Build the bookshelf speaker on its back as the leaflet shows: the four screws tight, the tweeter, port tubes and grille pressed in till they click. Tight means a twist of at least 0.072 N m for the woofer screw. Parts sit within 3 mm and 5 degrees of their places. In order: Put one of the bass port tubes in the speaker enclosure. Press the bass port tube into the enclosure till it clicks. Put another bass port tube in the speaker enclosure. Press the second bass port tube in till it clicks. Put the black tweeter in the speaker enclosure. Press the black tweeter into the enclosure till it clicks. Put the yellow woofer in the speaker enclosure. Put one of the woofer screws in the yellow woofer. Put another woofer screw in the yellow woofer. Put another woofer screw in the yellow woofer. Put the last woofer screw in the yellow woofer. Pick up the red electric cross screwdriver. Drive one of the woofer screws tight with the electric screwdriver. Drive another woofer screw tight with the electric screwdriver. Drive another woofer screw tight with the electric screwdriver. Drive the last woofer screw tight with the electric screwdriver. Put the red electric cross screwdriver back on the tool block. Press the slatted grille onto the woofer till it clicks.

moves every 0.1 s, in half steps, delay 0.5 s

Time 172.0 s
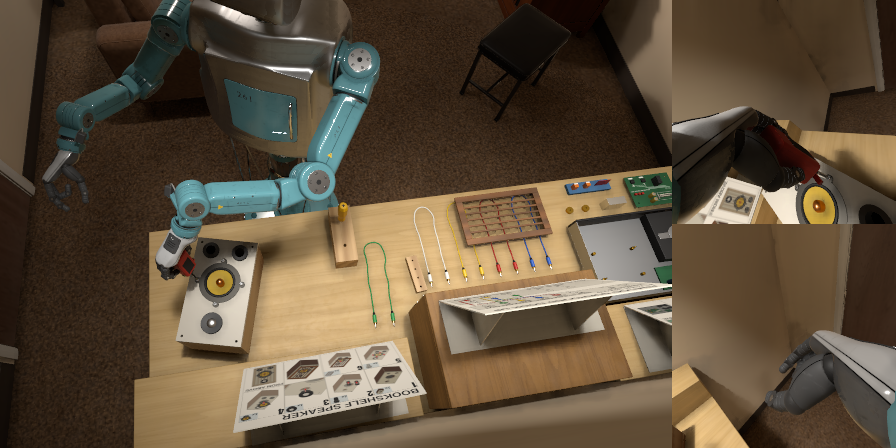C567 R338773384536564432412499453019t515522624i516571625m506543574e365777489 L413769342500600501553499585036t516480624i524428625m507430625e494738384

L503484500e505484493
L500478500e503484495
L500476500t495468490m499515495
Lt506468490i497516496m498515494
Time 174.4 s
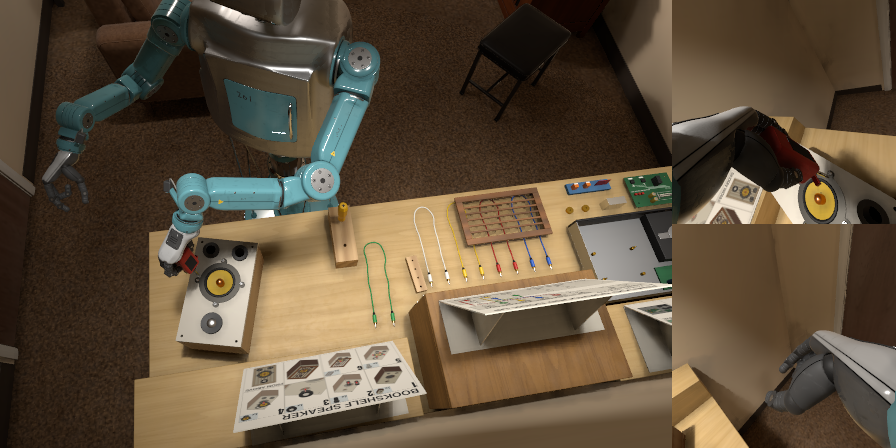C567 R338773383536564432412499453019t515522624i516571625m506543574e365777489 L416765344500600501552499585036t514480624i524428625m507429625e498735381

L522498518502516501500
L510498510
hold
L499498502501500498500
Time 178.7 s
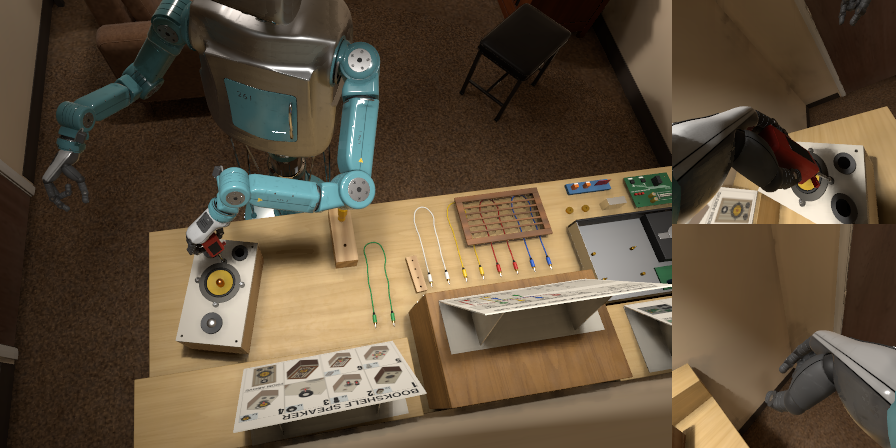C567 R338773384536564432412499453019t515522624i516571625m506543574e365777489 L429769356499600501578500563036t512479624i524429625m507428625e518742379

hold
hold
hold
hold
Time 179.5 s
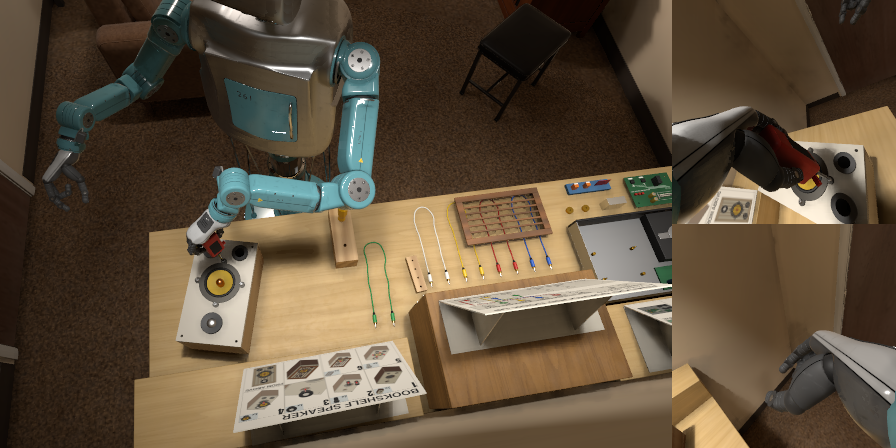C567 R338773384536564432412499453019t515522624i516571625m506543574e365777489 L429769356499600501578500563036t518479624i523428625m506430625e518742379

Lt486467489m500508498
Lt484467489
L499516502501506498500t483467489
Lt482467489
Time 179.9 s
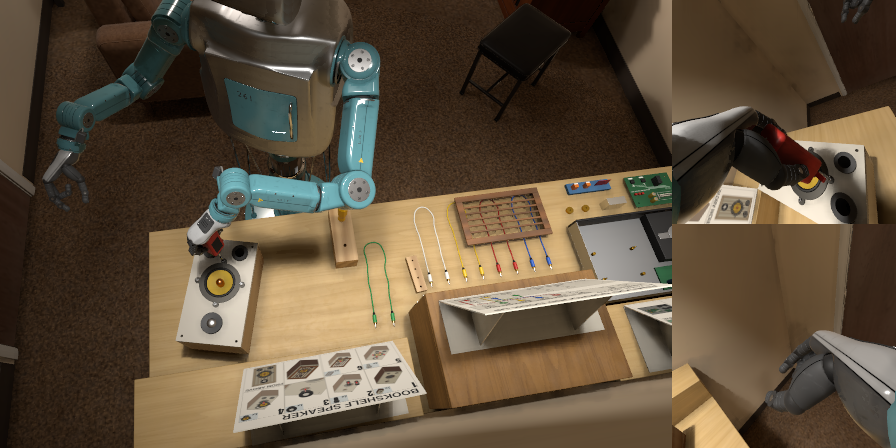C567 R338773384536564432412499453019t515522624i516571625m506543574e365777489 L430769356499600501577500564035t525480624i522428625m506433624e518743379

Lt481467488i501518496
L500516500501502498500
L500514500501498498500
L500512500501492498500
L500510500501486498500
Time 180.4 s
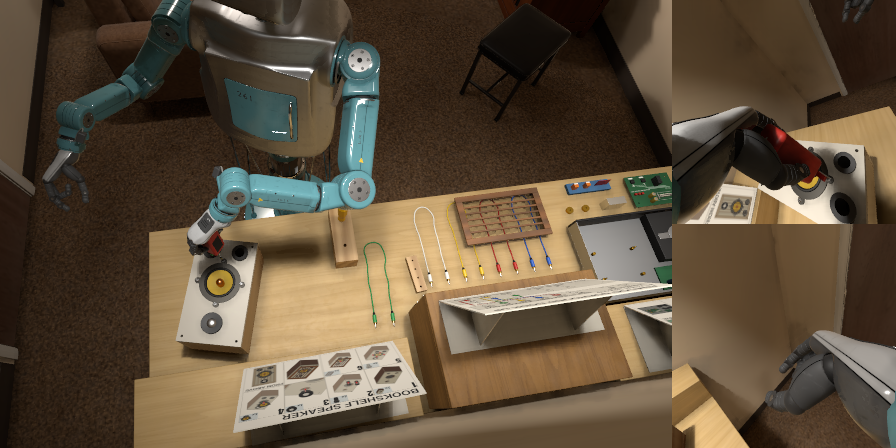C567 R338773384536564432412499453019t515522624i516571625m506543574e365777489 L430769356499600501577500564035t525480624i522427625m506433624e518743379

L501506498501480498500
L501504498501478498500
L501500498498478499500t486467489i500517496
L501498498498480499500
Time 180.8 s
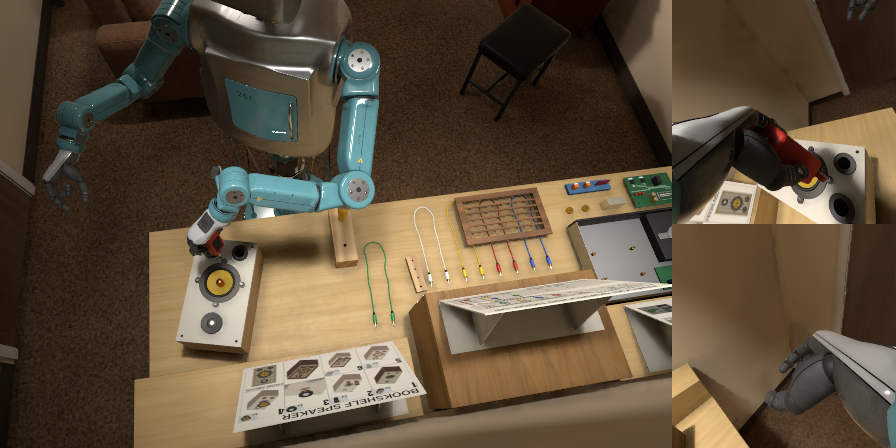C567 R338773384536564432412499453019t515522624i516571625m506543574e365777489 L430769356499600501574500567035t523480624i523427625m506433624e518743379

L501496498500482500500t489468489i500516496m501512496
L501494498500486500500
L501494498500494500500
L503494500500500500500
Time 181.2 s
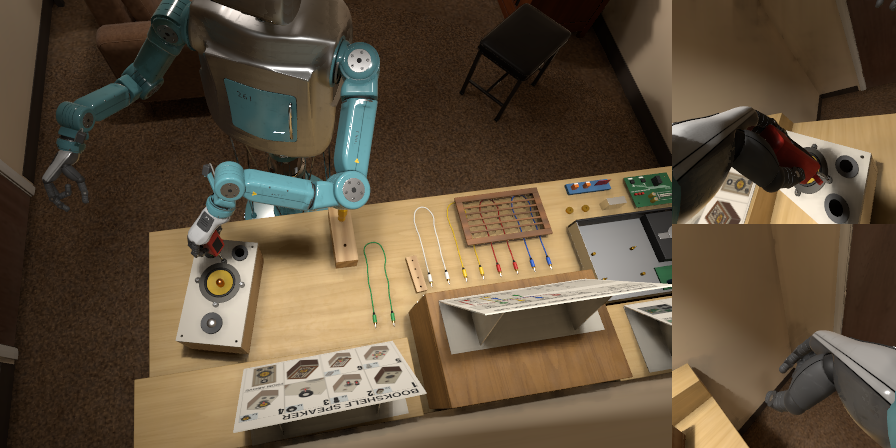C567 R338773384536564432412499453019t515522624i516571625m506543574e365777489 L429769356499600502561499579036t517480624i524428625m506430625e515743380

L502490501i498514496
L500486500
L500480500
L500476500
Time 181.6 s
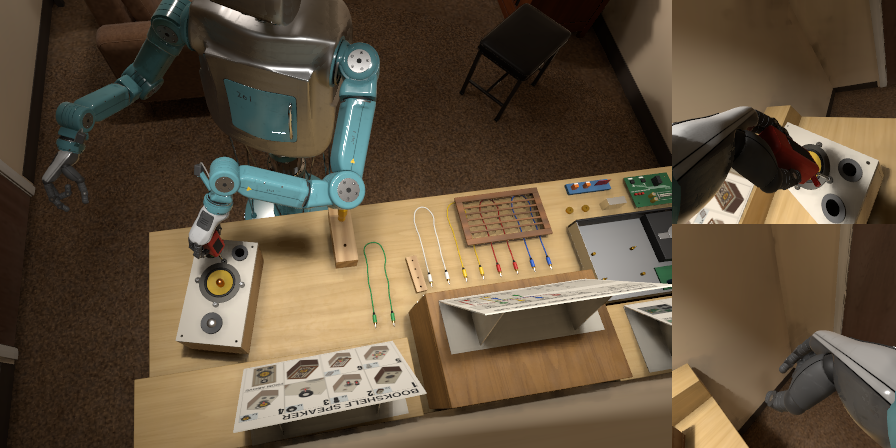C567 R338773383536564432412499453019t515522624i516571625m506543574e365777489 L430769356499600501549499587036t511480624i526428625m508429625e512743380

L500474500t507468490i497516496m498516494
hold
hold
hold
hold
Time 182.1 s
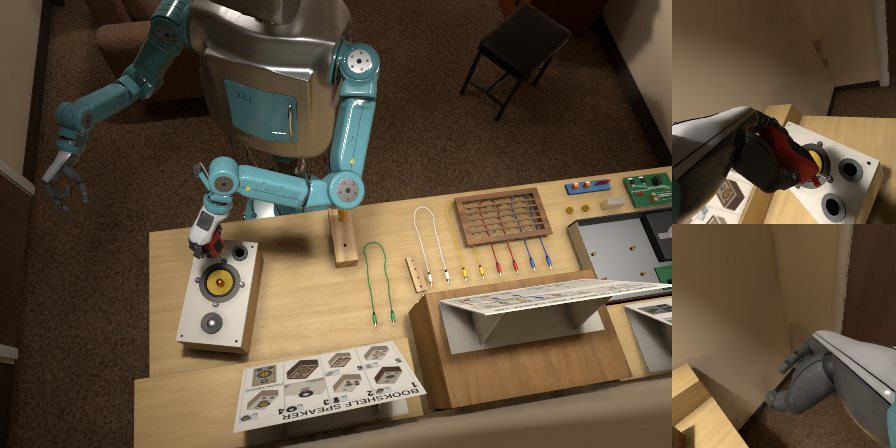C567 R338773383536564432412499453019t515522624i516571625m506543574e365777489 L430769356499600502548499587036t511479624i525428625m508428626e512743380

hold
hold
L502502504
L502502504t503468490
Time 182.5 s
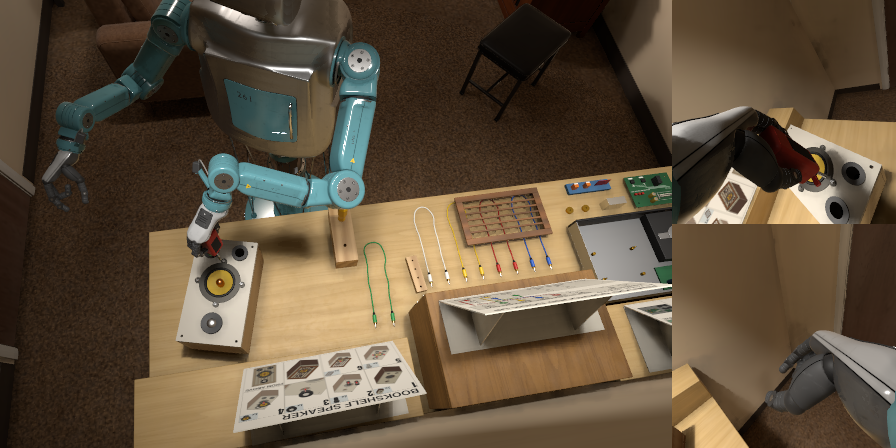C567 R338773384536564432412499453019t515522624i516571625m506543574e365777489 L430765356498600500550500587036t513479624i525428625m507429626e512741380

L502502501
hold
hold
hold
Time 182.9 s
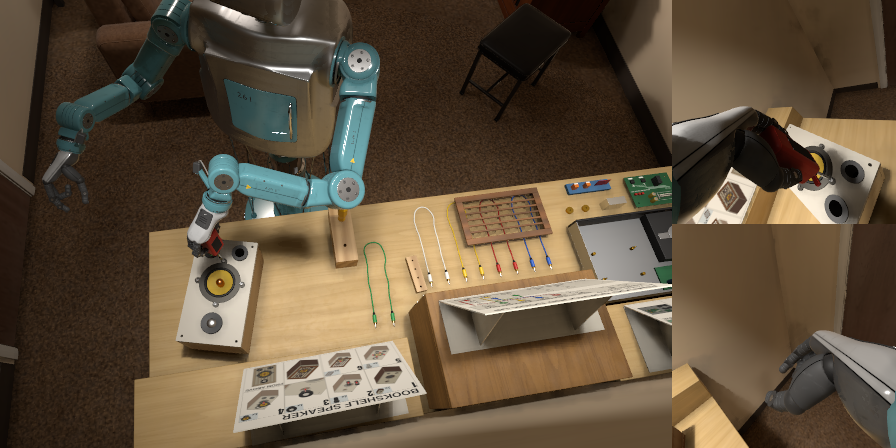C567 R338773383536564432412499453019t515522624i516571625m506543574e365777489 L430766356499600501550500587036t514479624i525428625m507429626e512742380

L507492493
L516486482500504500500
L531486463500508500500
L543494447500510500500
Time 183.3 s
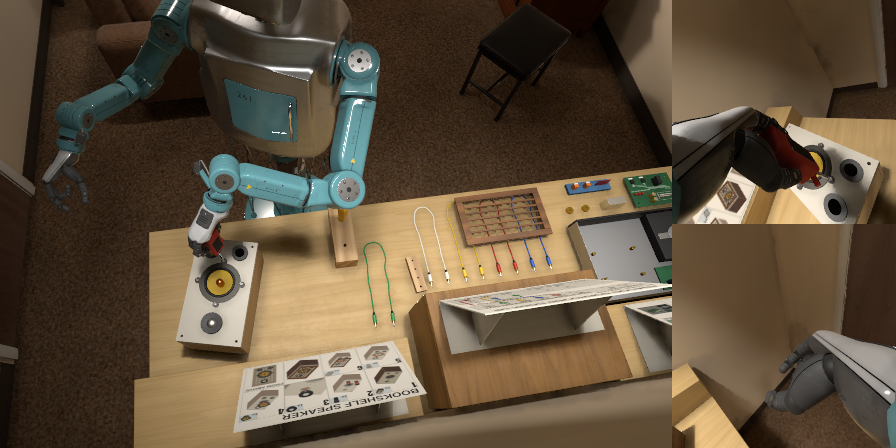C567 R338773383536564432412499453019t515522624i516571625m506543574e365777489 L430766356499600501550499587036t513479624i525428625m507428626e512742380

L550498440500510500500
L547498445500512500500e546488494
L536498457500510500500
L524498470
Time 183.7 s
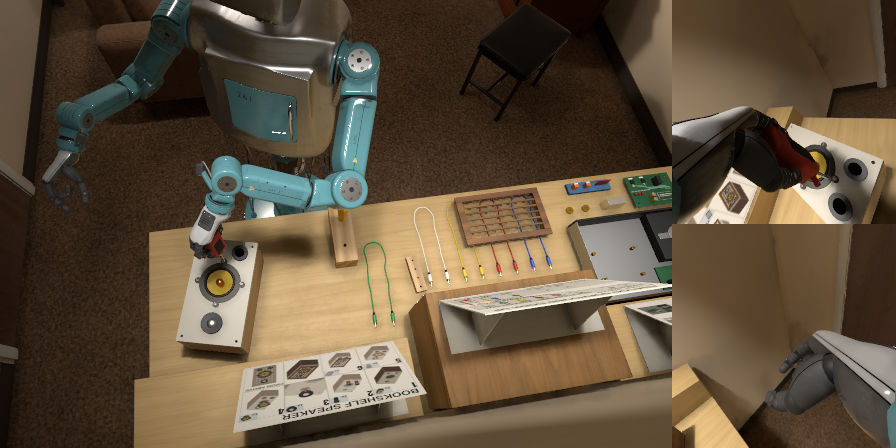C567 R338773384536564432412499453019t515522624i516571625m506543574e365777489 L433765353499600501552499585036t513479624i525428625m507428626e515741379

L512498484500502500500
hold
hold
hold
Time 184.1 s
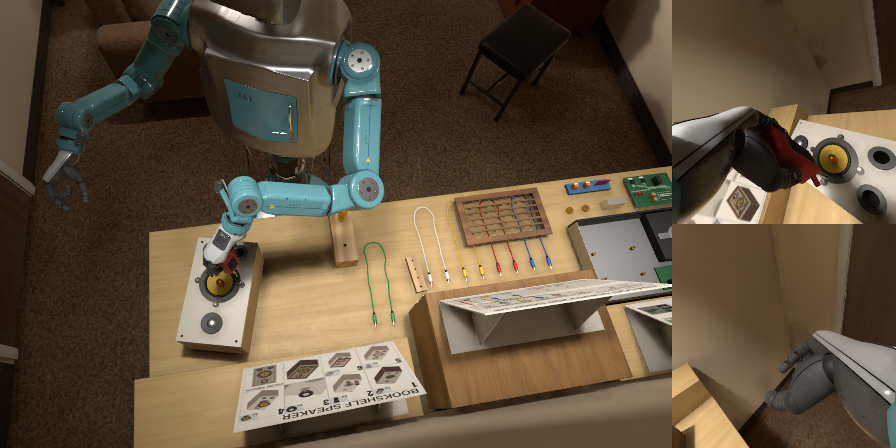C567 R338773383536564432412499453019t515522624i516571625m506543574e365777489 L442765342499600501558499581036t512479624i525428625m507428626e523740378

hold
Lt503468490
hold
hold
hold
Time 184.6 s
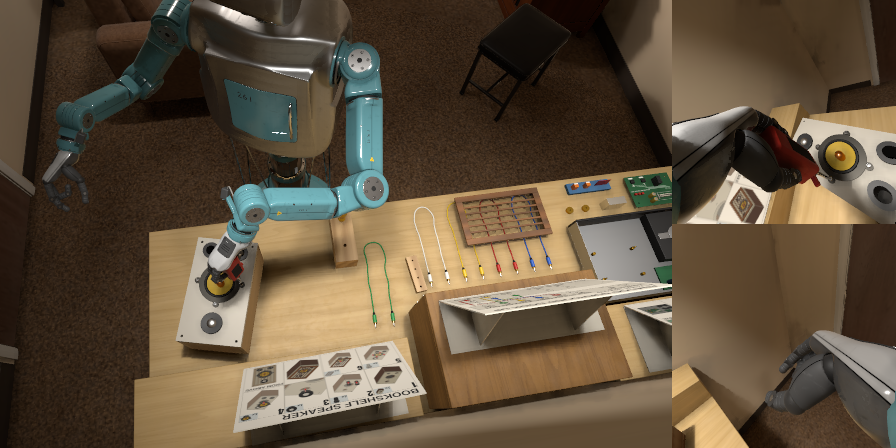C567 R338773383536564432412499453019t515522624i516571625m506543574e365777489 L444765339499600502560499580036t512479624i525428625m507428626e525739378

L500496500
L500494500
hold
hold
hold
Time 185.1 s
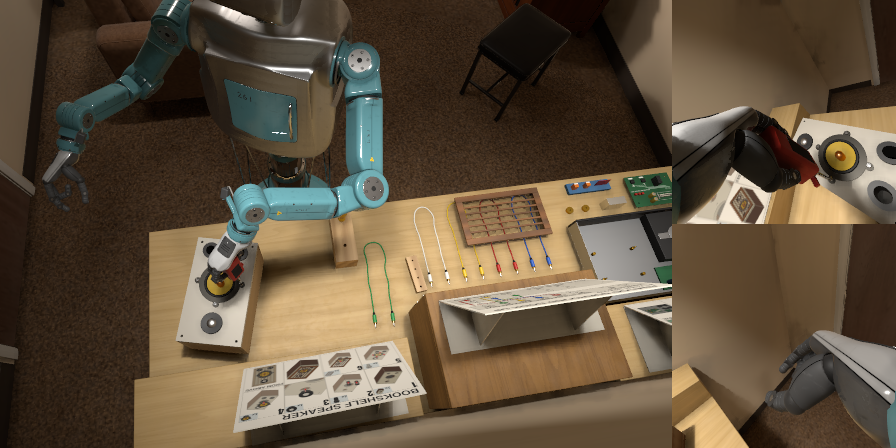C567 R338773383536564432412499453019t515522624i516571625m506543574e365777489 L444765339499600501559499580036t511479624i525428625m507428626e525739378

L500508500500500503500
L500518500
L500522500
L500518500
L500518500
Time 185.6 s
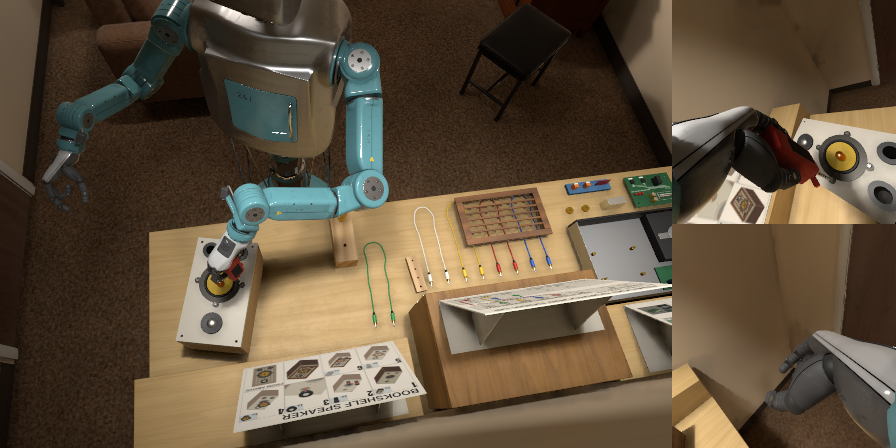C567 R338773383536564432412499453019t515522624i516571625m506543574e365777489 L444764339499600501559499580036t511479624i525428625m507428626e525739378

L502522501
L502522501
L503524500
hold
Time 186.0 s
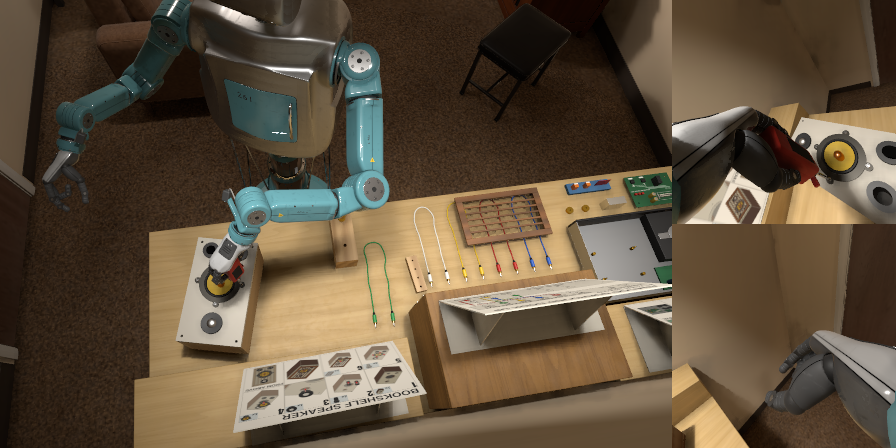C567 R338773383536564432412499453019t515522624i516571625m506543574e365777489 L444768339498600502559500580036t511479624i525429625m507428626e526741378

hold
Lt507469490
hold
L502524501
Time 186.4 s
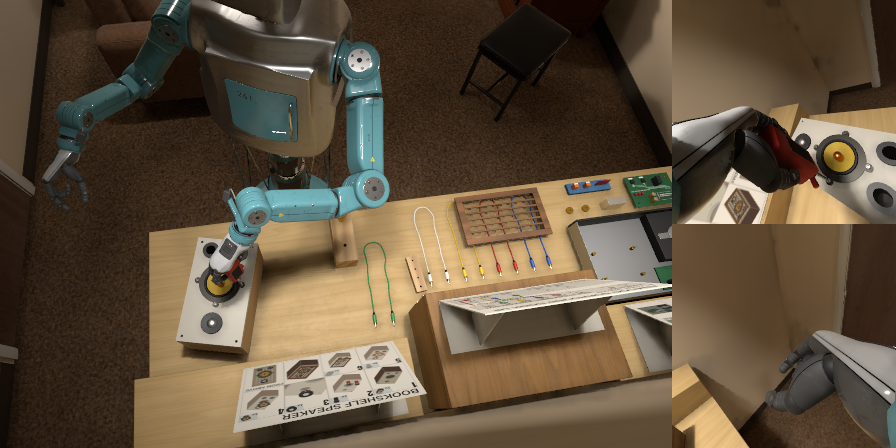C567 R338773384536564432412499453019t515522624i516571625m506543574e365777489 L443768339497600501560501580035t511479624i525429625m507428625e526742379

hold
hold
L503524500
hold
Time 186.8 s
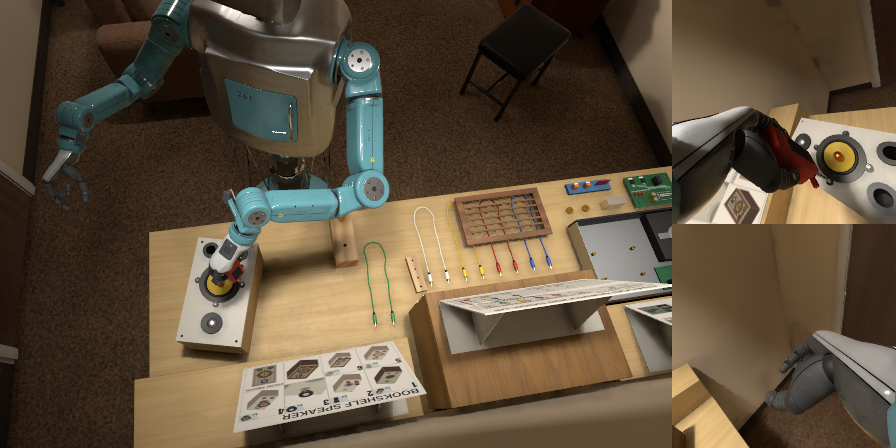C567 R338773384536564432412499453019t515522624i516571625m506543574e365777489 L443768339497600501560501580036t511479624i525429625m507428625e526742379

hold
hold
hold
hold
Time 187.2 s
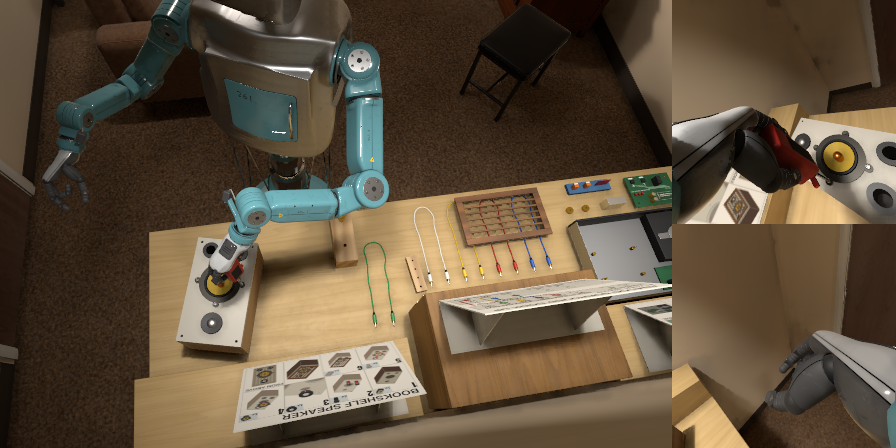C567 R338773384536564432412499453019t515522624i516571625m506543574e365777489 L443769339497600501560501580036t512479624i525428625m507428625e526742379

Lt504468491
hold
hold
hold
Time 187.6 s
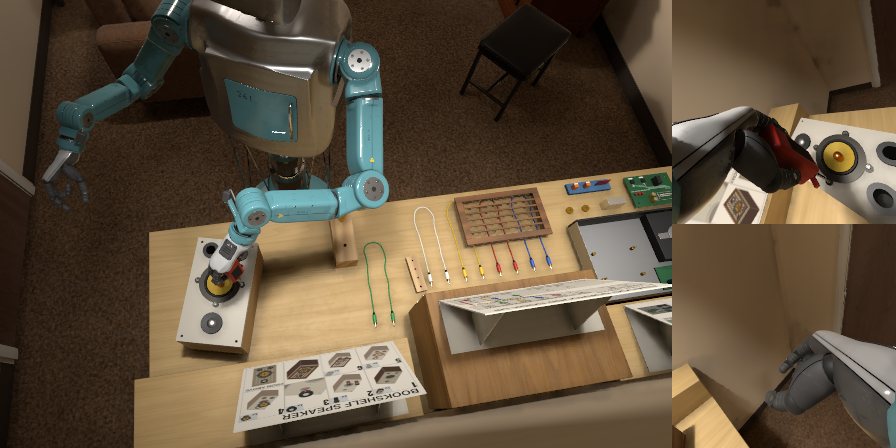C567 R338773384536564432412499453019t515522624i516571625m506543574e365777489 L443769339497600501560501580036t512479624i525428625m507428625e526742379

hold
hold
hold
hold
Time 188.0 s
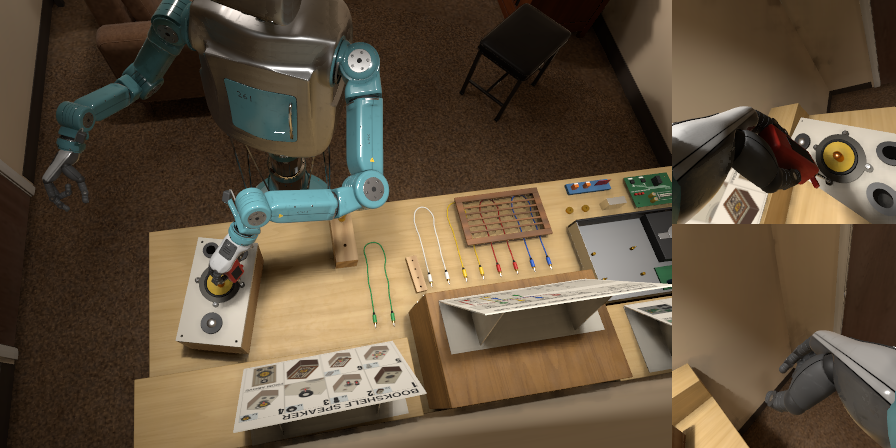C567 R338773384536564432412499453019t515522624i516571625m506543574e365777489 L443769339498600501560501580036t512479624i525429625m507428625e526742379

hold
Lt504468490m499515495
hold
Lt498468490
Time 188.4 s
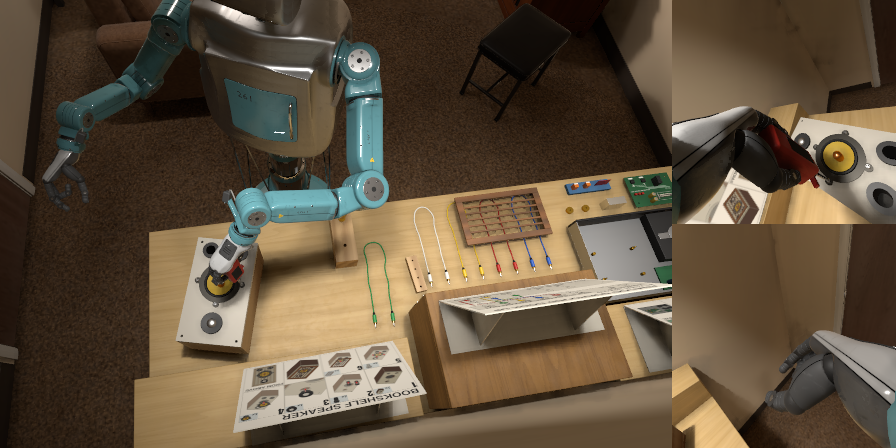C567 R338773384536564432412499453019t515522624i516571625m506543574e365777489 L443769339498600501560501580036t511479624i525429625m507428625e526742379

Lt495467490m500512496
hold
Lt490467489m500510496
Lt487466489m500508497
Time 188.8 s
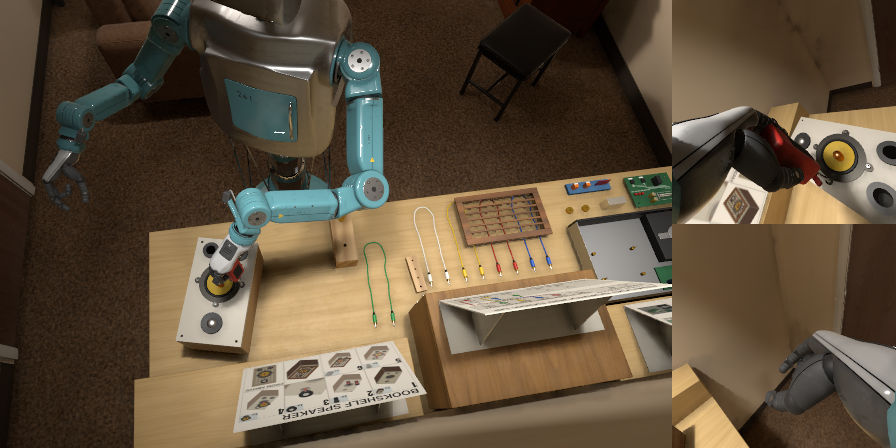C567 R338773384536564432412499453019t515522624i516571625m506543574e365777489 L444769339498600501559500581036t518480624i524428625m506431625e526742379

Lt485466489
hold
L500518500501502498500t483466488
L500516500501498498500
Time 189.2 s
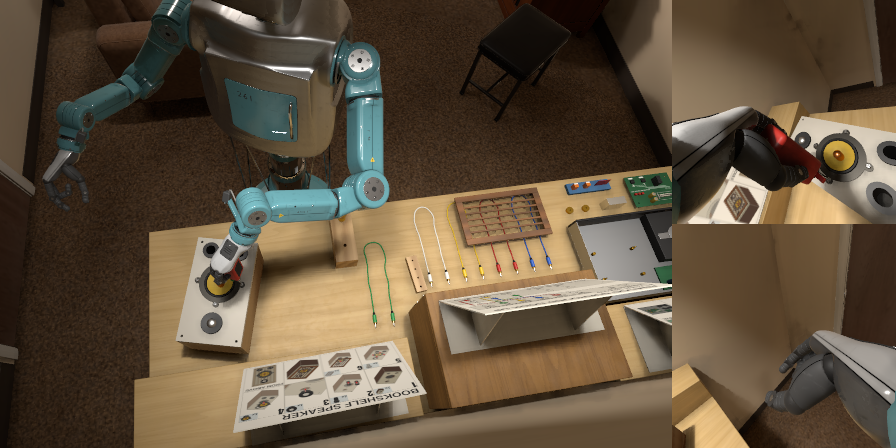C567 R338773384536564432412499453019t515522624i516571625m506543574e365777489 L444769339497600501558500582036t523481624i523428625m506433624e526742379

L500512500501490498500
L501508498501484498500
L503504500500480500500
L503500500498480499500
L501498498500482500500
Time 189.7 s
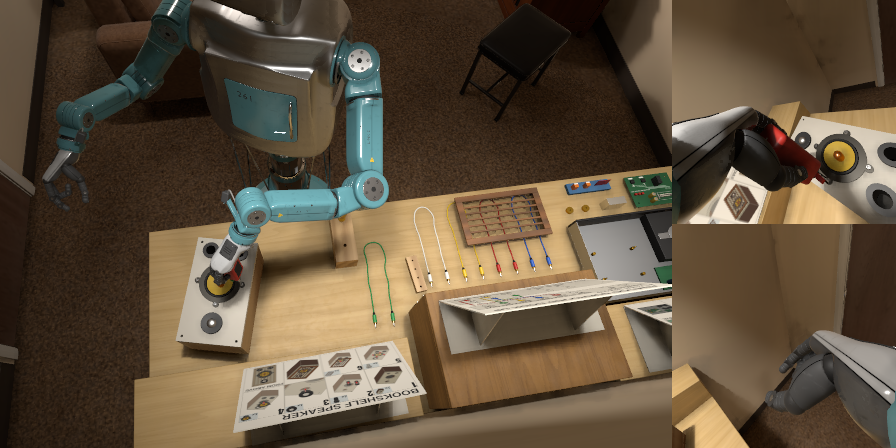C567 R338773384536564432412499453019t515522624i516571625m506543574e365777489 L444769339497600501556500583036t521481624i523427625m506432624e526742379

L501496498500488500500t490468489i500516496m501512496
L501494498500494500500
hold
L501492498
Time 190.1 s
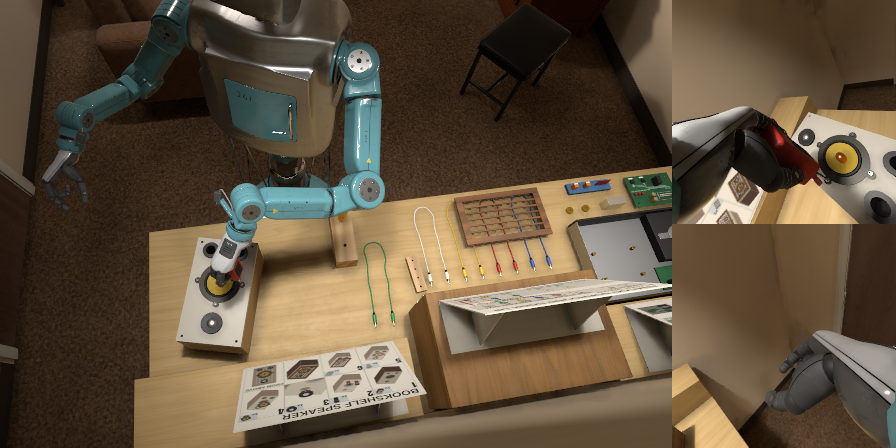C567 R338773384536564432412499453019t515522624i516571625m506543574e365777489 L444769339497600501543500590036t515480624i523428625m506430625e524743379

L500486500
L500482500
L500478500
L500476500
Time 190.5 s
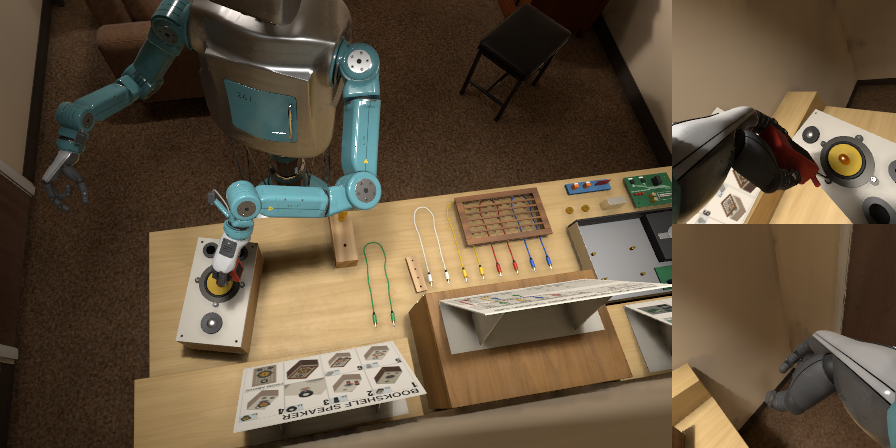C567 R338773383536564432412499453019t515522624i516571625m506543574e365777489 L444769339497600501534500594036t511480624i525428625m507429625e522743379

Lt507468490i497517496m498516494
L499476502
hold
L504494505502502497500
hold
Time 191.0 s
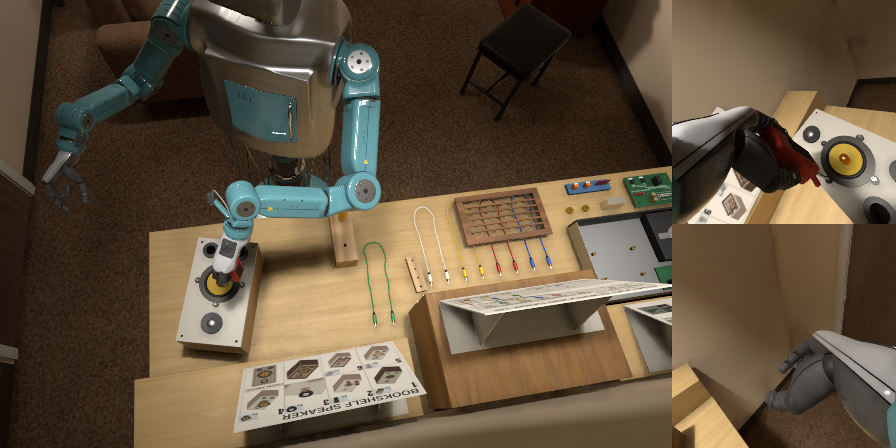C567 R338773383536564432412499453019t515522624i516571625m506543574e365777489 L444769339498600502534499594036t511480624i525428625m508429626e521743379

hold
hold
hold
hold
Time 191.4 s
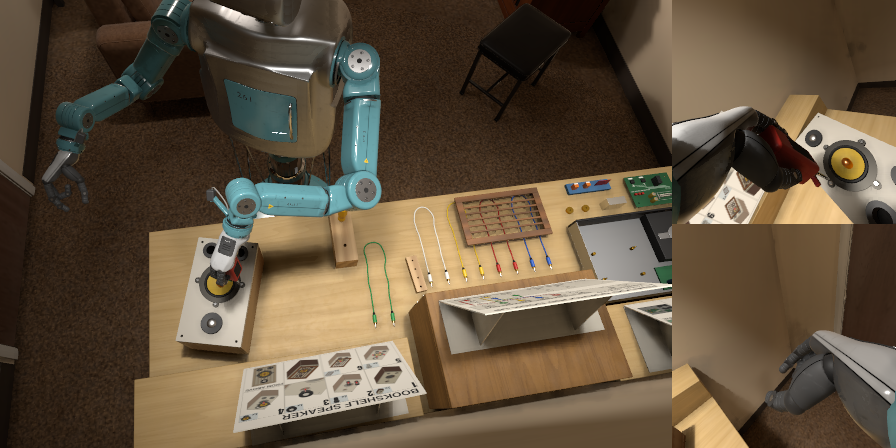C567 R338773384536564432412499453019t515522624i516571625m506543574e365777489 L444765339496600500535501594036t513480624i524428626m506429625e521741378

L500500500
Lt503468489m499515494
hold
Le498508503
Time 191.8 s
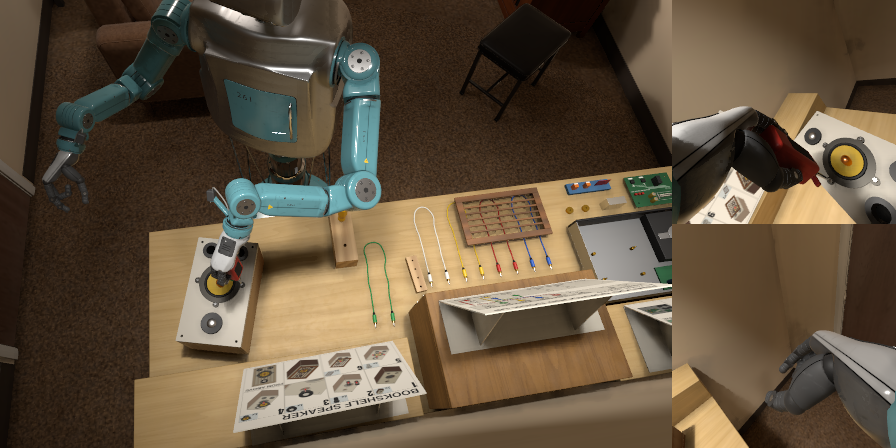C567 R338773383536564432412499453019t515522624i516571625m506543574e365777489 L444766339498600501535500594036t514480624i524428626m506429625e521741378

Le485528511
Le473546520
Le467550526
Le465548529
Le461544531
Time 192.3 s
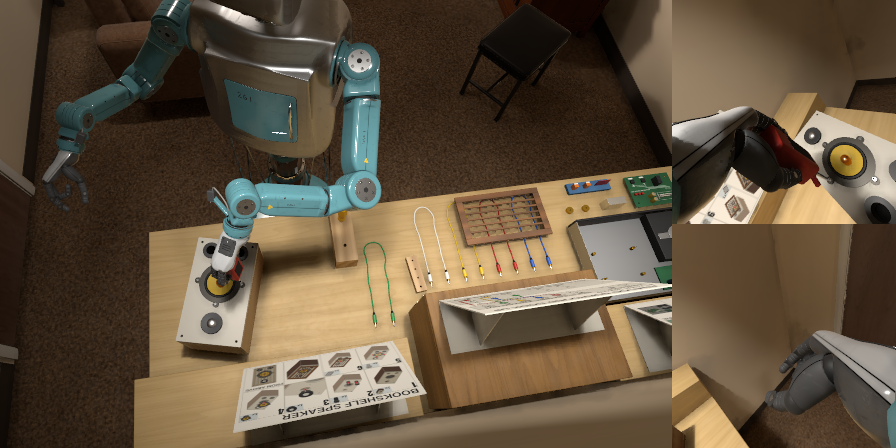C567 R338773383536564432412499453019t515522624i516571625m506543574e365777489 L444766339498600501535499594036t513479624i524428626m506429625e521742379

hold
Le487512511
hold
Lt503468490
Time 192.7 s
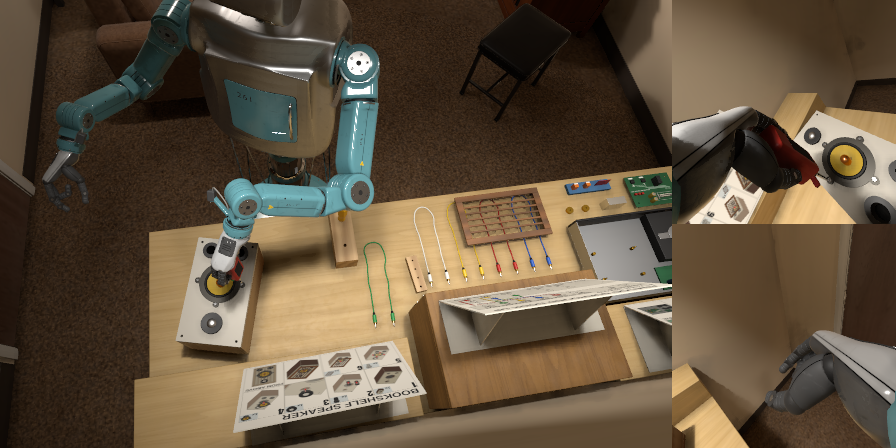C567 R338773383536564432412499453019t515522624i516571625m506543574e365777489 L444766339498600502535499594036t513479624i524428626m506429625e515751384

hold
hold
L508484506500504500500e514490490
L521472512500510500500e534482483
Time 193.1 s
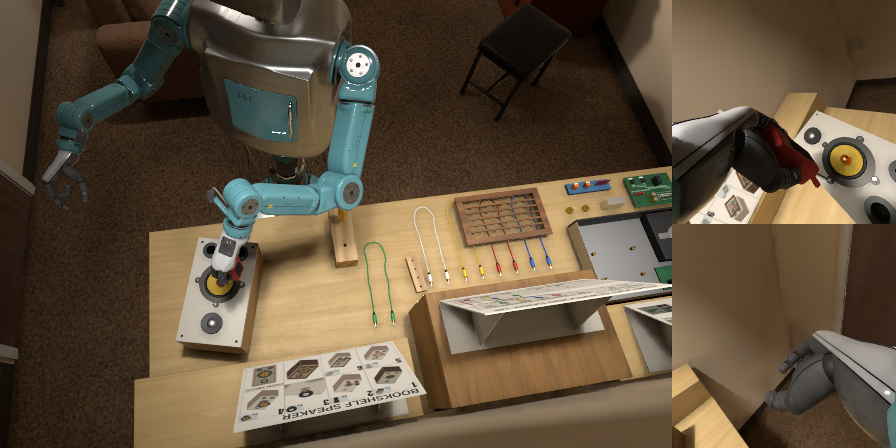C567 R338773383536564432412499453019t515522624i516571625m506543574e365777489 L444766339498600502535499594036t513479624i524428626m506429625e511755386

L549476525500520500500e561494490
L572488537500530500500
L586498544500536500500
L591500548502540501500
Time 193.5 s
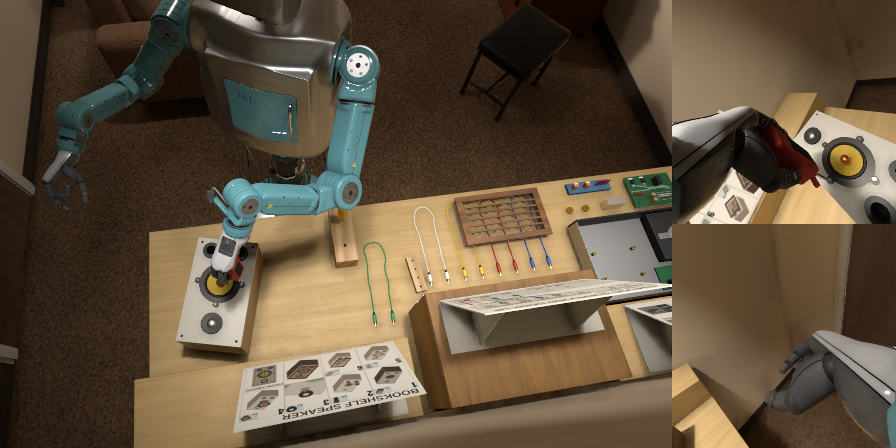C567 R338773383536564432412499453019t515522624i516571625m506543574e365777489 L444766339498600501535499594036t512479624i524428626m506429625e511755387

L591500548503540500500
L591498548503540500500
L591502548501540498500
L591508548501540498500
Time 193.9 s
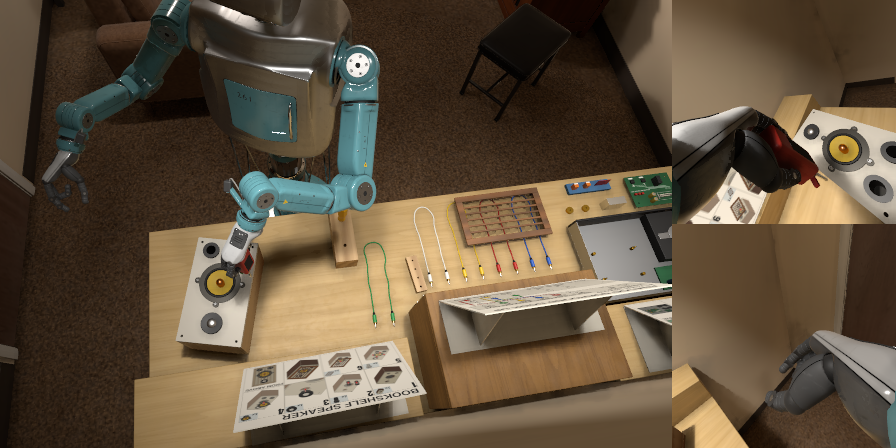C567 R338773383536564432412499453019t515522624i516571625m506543574e365777489 L453762344498600501547500588036t512479624i524428626m506429625e522755385

L591520548503540500500
L591532548502540501500
L590548547502538501500
L586560544501538498500
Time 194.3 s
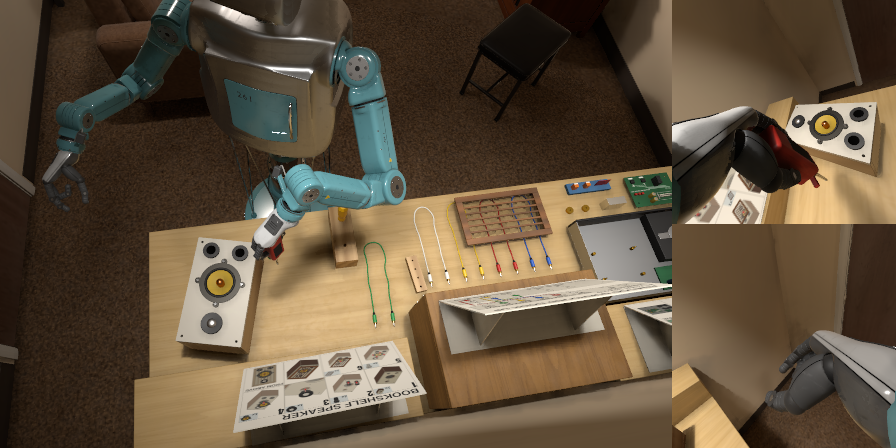C567 R338773383536564432412499453019t515522624i516571625m506543574e365777489 L471762354498600502570500572036t512479624i524428626m506429625e543758391

L582570544501536498500e569496589
L579574541501534498500
L574574541503532500500
L568566536501530498500
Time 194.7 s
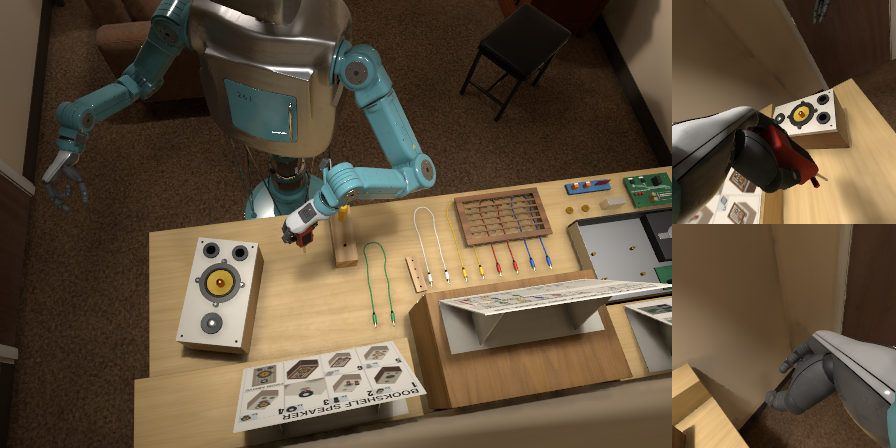C567 R338773383536564432412499453019t515522624i516571625m506543574e365777489 L490766364498600503587500549036t511479624i524428626m506429625e563758403

L554552528500524500500
L536534518500516500500
L517518510501508498500
hold
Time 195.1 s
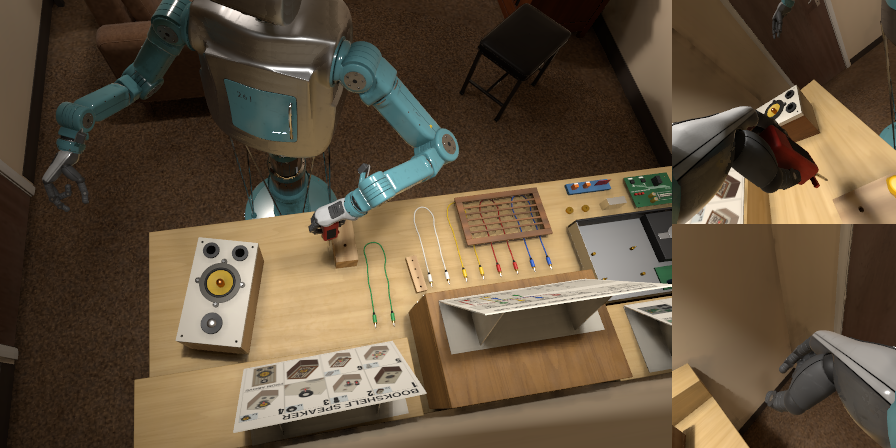C567 R338773383536564432412499453019t515522624i516571625m506543574e365777489 L507780373499600503597500525036t511479624i524428626m506429625e579758421

hold
hold
hold
hold
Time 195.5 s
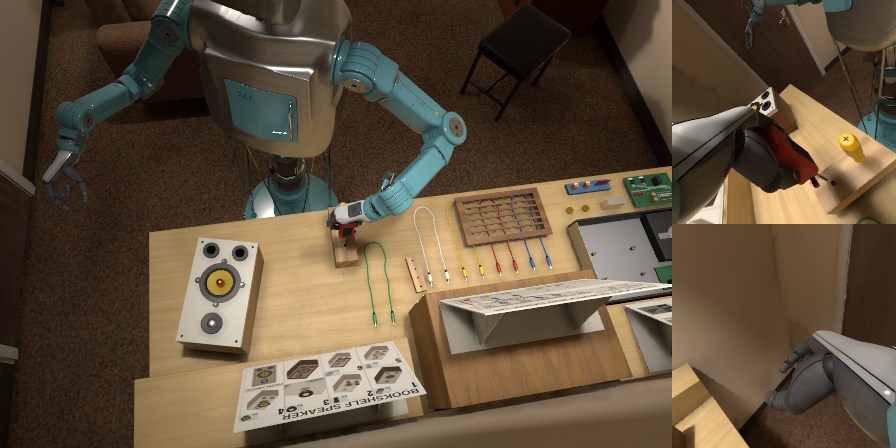C567 R338773384536564432412499453019t515522624i516571625m506543574e365777489 L519792379499600504600501508036t511479624i524428626m506429625e584757432

hold
L501506498
L503514500500500503500
L502518501
L500514500
L500514500
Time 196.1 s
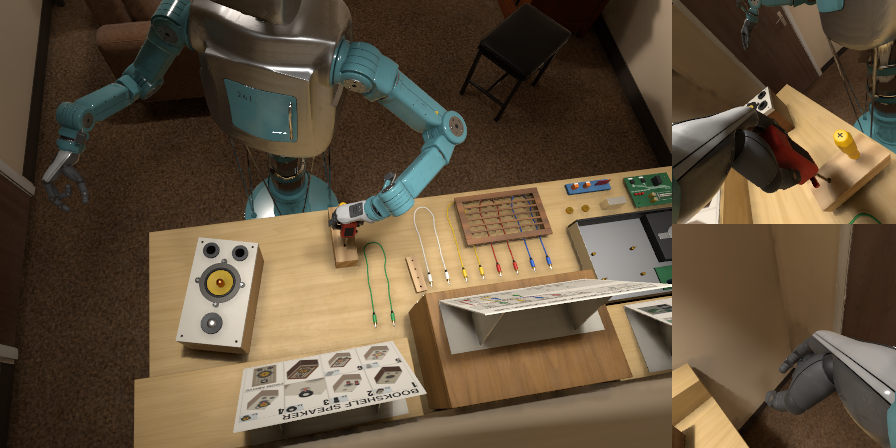C567 R338773383536564432412499453019t515522624i516571625m506543574e365777489 L519793379500600504600500507036t511479624i524428626m506429625e584756433

L500512500
hold
hold
hold
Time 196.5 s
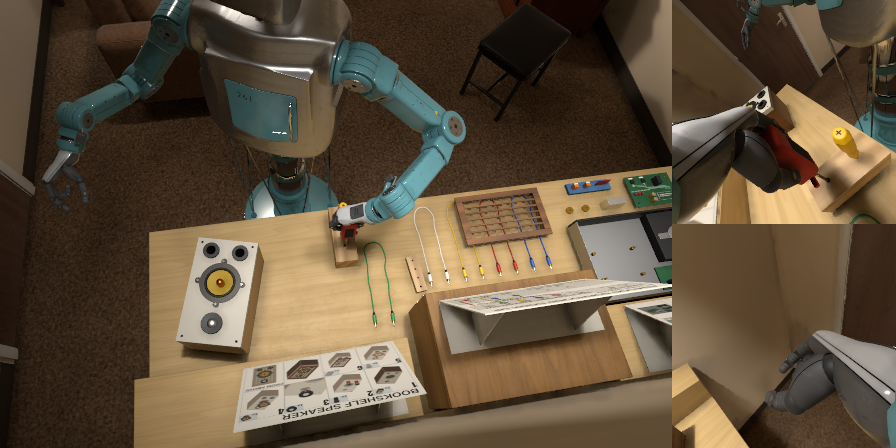C567 R338773383536564432412499453019t515522624i516571625m506543574e365777489 L519795379499600504600501507036t511479624i524428626m506429625e583757434

L500518500
L500538500
L500552500
L500552500
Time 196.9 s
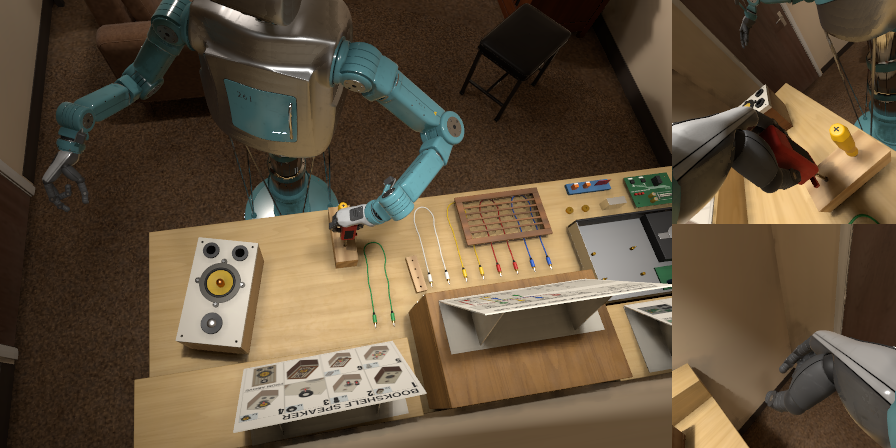C567 R338773383536564432412499453019t515522624i516571625m506543574e365777489 L520798379499600504600501507036t511479624i524428626m506429625e583758434

L500542500
L500526500
L500510500
L500504500t504476494i499513497m500512496
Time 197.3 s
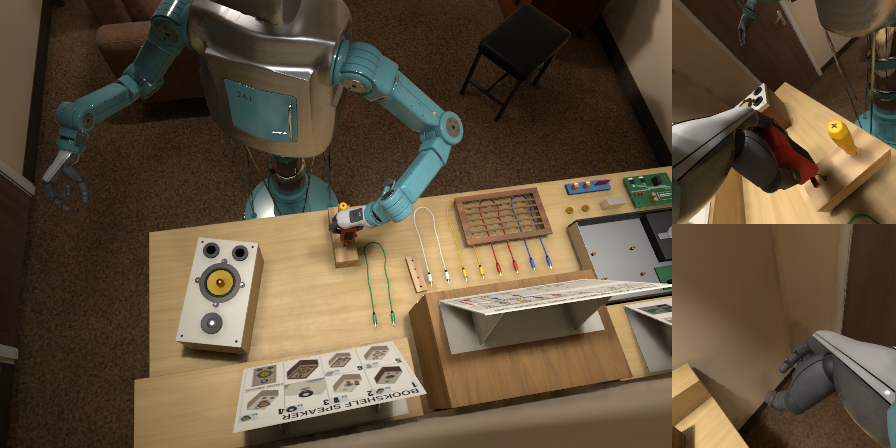C567 R338773383536564432412499453019t515522624i516571625m506543574e365777489 L520802379499600504600501507036t511479624i524428626m506429625e582760435

Lt501492499i500504499m500504499
Lt500501500i500499500m500499500
Lt500501500i500498500
L500500500t500501500i500498500m500498500
